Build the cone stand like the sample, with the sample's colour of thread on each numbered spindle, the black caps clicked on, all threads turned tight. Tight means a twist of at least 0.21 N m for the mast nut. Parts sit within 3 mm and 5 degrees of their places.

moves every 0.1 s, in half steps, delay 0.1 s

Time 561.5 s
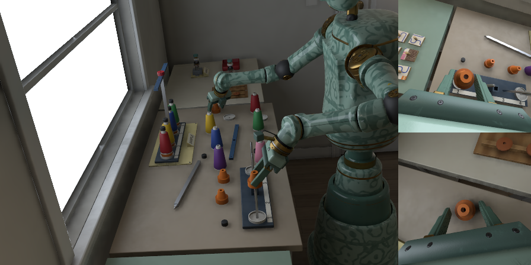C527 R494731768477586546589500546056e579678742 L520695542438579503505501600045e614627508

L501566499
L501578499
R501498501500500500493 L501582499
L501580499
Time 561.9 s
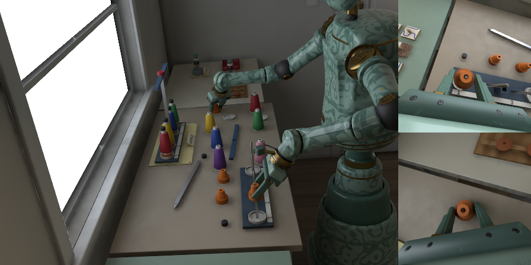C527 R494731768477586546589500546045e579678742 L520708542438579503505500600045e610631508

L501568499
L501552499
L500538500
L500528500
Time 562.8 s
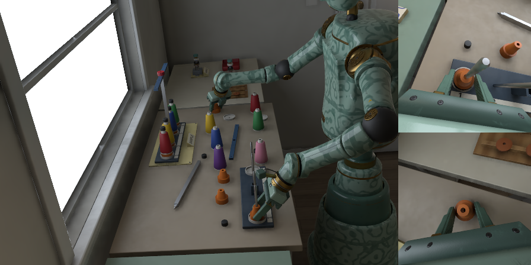C527 R495731769477586546589500546045e579678742 L520726542438579503505500600045e604639510

L500500500499500499509
hold
hold
R503486494499498499500 L501484501
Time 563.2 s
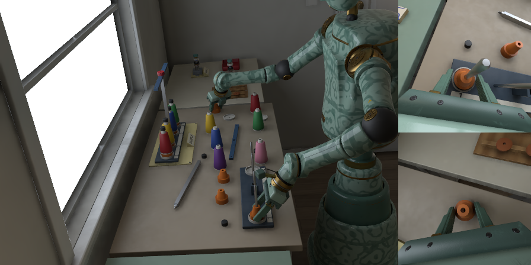C527 R495731769477586546589500546045e579678742 L520727542439579503505501600054e604639510

R505460486499494499500 L500460500
R513448455497486497500 L497430497500498500512
R525456415495476493500 L494406497500494497500
R532468386492466490500 L493396499501490496500
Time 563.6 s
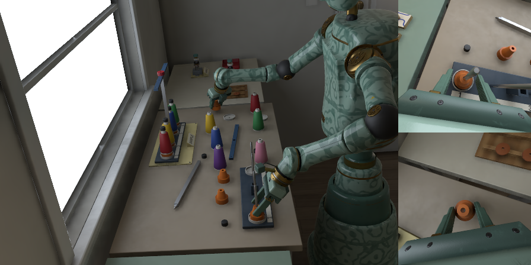C527 R496725764475586544587499550045e581679743 L520719542439579502505501600062e606636509

R533472376492460490500 L490396499503490494500
R534472372494458492500 L490410499503492494500
R536472371495458493500 L493434499501494496500
R536472373494460495500 L496462499500496497500
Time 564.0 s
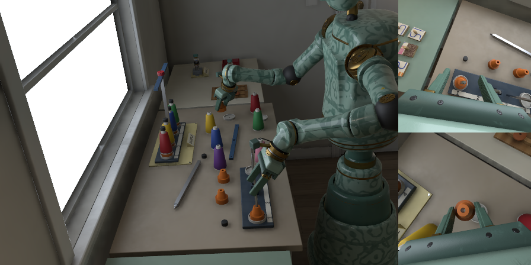C527 R502718740470589533570498571045e587686740 L518698542442581499498500600066e610629508

R536472373494458495500
R536472373494458495500
R536472373494458495500 L501500499
R536470371494460495500e493516440
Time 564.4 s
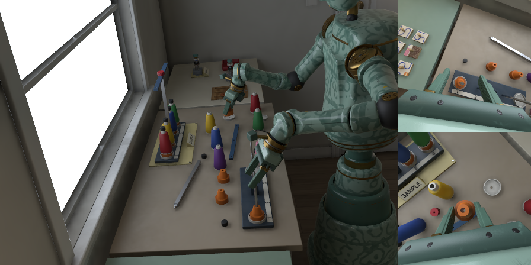C527 R509712714464591520546499589045e588690732 L517693541443582498497500600066e610629508

R536470373496460496500e492514437
R536470371497458500500e491510438
R536470373497458503500e491506444
R536468373497458506500e491502444
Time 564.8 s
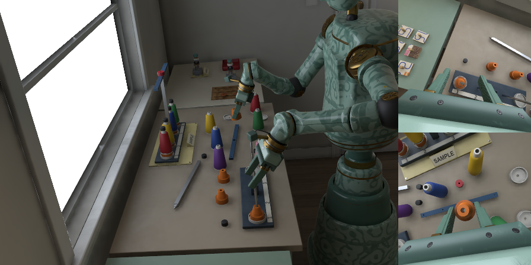C527 R516706688462592507518501598045e587693720 L518693541443582498497500600066e610629508

R537468375497458506500
R537468375497458506500
R535470378496456504500
R536470376496456507500e482488449
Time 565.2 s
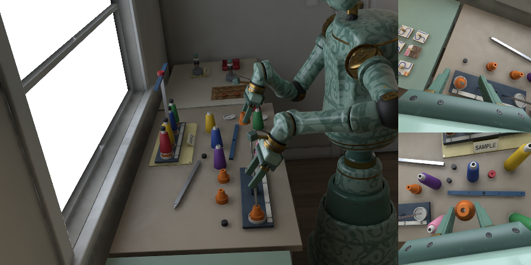C527 R524700661458591493488502599045e584693709 L518693541443582498497500600066e610629508

R537470375496456507500e484486446
R537468378498460509500e483480444
R535468381496464510500e481476443
R530474398496472510500
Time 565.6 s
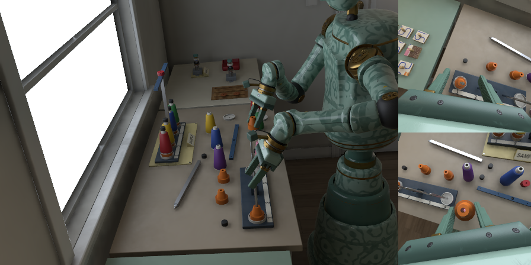C527 R531693636458588479458502591045e580690697 L518693541443582498497500600066e610629508

R523480424498478509500
R515486454499486504500
R506494481
R501498496
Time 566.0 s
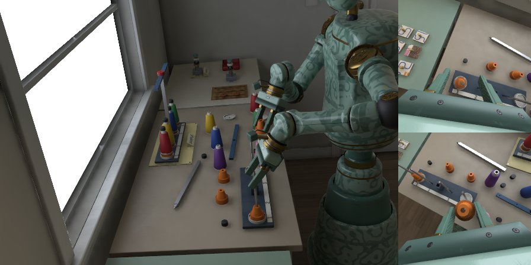C527 R536689619457586471444500583045e578686689 L518693541443582498497500600066e610629508

hold
hold
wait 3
R477504487
R453508474
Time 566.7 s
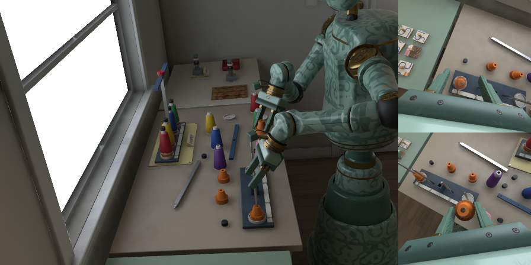C527 R536689618458586471443500582045e578685689 L518693541443582498497500600066e610629508

R443508470
R452508476
R472512486
R491516495
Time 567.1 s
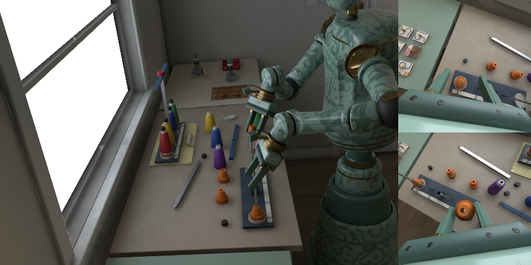C527 R526691613458586471443500582045e572680687 L517693541443582498497500600066e610629508

R500522500
R501524501
R501534501
R500548500e513516512
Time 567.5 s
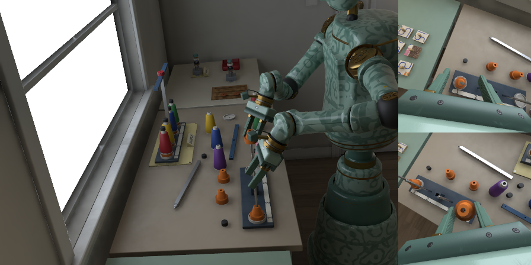C527 R525695612458586471443500583045e572680688 L518693541443582498497500600066e610629508

R500566500e517520518
R500578503e517522520
R500584503499498501500e515520519
R499582501
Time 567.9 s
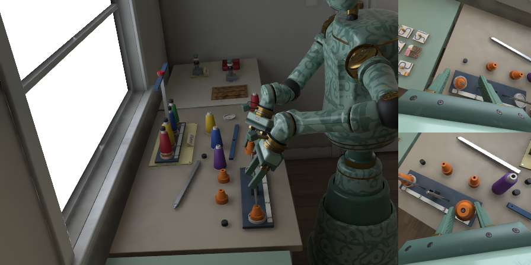C527 R525708612458586471444500583045e575684691 L518693541443582498497500600066e610629508

R499568501
R499554501
R499538501
R500530503
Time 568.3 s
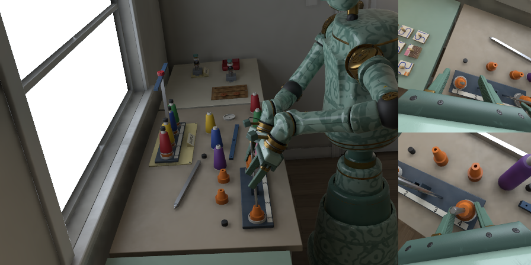C527 R525723612457585470443500582045e578686693 L518693541443582498497500600066e610629508

R500516503
hold
hold
R499500501501500499510
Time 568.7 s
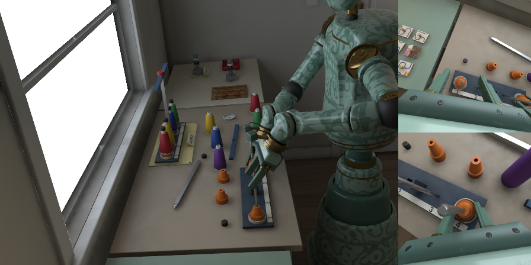C527 R525727612457585470443501582045e578687694 L518693541443582498497500600066e610629508

hold
hold
hold
R507486504
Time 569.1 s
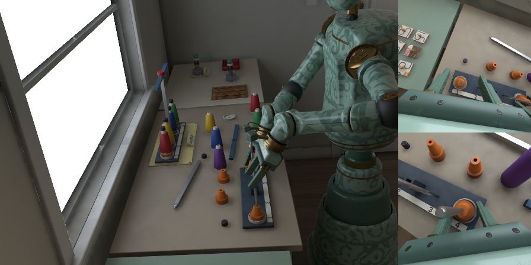C527 R525727612458586470443501582055e578687694 L518693541443582498497500600066e610629508

R519462512
R531434525
R540412539
R534402558501504499523e511512523
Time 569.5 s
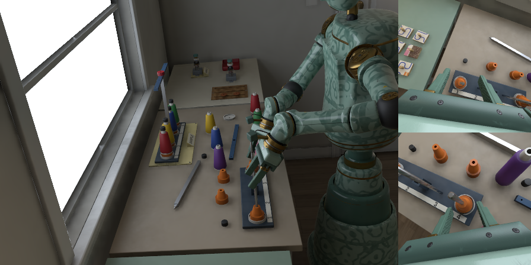C527 R529718616458586470443501582055e579688696 L518693541443582498497500600066e610629508

R520408577503510494500e510510519
R504424595504514493500e504506525
R494440608505514491500e499504534
R488460618505514488500e500502545
